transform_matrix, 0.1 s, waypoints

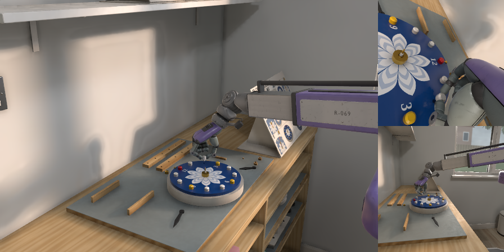R 711 -114 69, 0 0 -100, 65 76 0, 0, tips 17 34 104, 18 61 104, 7 35 82, -8 30 73, -18 32 66. Base. Camera 69 958 650, 52 -79 -34, -83 -55 1
matrix: -0.759 0.651 0.002 0.711 0.651 0.759 0.000 -0.114 -0.002 0.001 -1.000 0.069; gripper: 0.000; thumb: 0.017 0.034 0.104; index: 0.018 0.061 0.104; middle: 0.007 0.035 0.082; ring: -0.008 0.030 0.073; little: -0.018 0.032 0.066
base: 0.000 0.000 0.000

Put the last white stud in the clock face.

matrix: -0.759 0.651 0.000 0.710 0.651 0.759 -0.001 -0.113 -0.001 -0.001 -1.000 0.062; thumb: 0.017 0.035 0.104; index: 0.018 0.060 0.104; middle: 0.007 0.034 0.082; ring: -0.008 0.030 0.072; little: -0.017 0.032 0.066
base: -0.001 0.000 0.000
